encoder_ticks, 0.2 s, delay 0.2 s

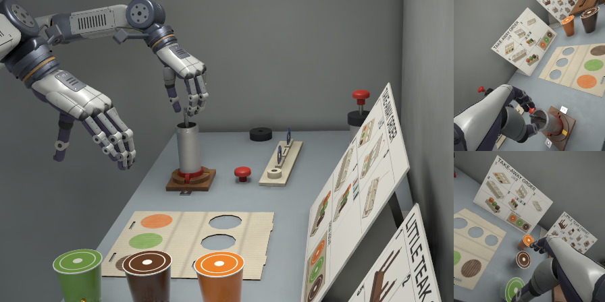R joints 109 12 -87 113 -106 96 -80, 447 59 251, 0 0 -100, 100 0 0, 96, tips 15 -12 123, 21 106 124, 4 106 125, -13 107 122, -28 104 102. L joints 91 103 -83 101 107 -64 -27, 419 542 177, 0 0 -100, -93 37 0, 29, tips 15 -25 124, 24 -69 126, 6 -69 125, -10 -40 66, -22 -39 59. Torso joints 679. Base. Camera 942 -838 614, -28 89 -35, 96 28 -7
3293,2180,1062,3328,842,3142,1132,96,15,-12,123,21,106,124,4,106,125,-13,107,122,-28,104,102,3083,3223,1099,3195,3265,1322,1740,29,15,-25,124,24,-69,126,6,-69,125,-10,-40,66,-22,-39,59,679,0,0,2048

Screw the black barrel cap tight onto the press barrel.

3293,2180,1062,3328,842,3142,1132,96,15,-12,123,21,106,124,4,106,125,-13,107,122,-28,104,102,3090,3217,1128,3189,3265,1288,1751,30,15,-24,124,24,-70,126,6,-70,125,-10,-40,66,-21,-40,59,679,0,0,2048
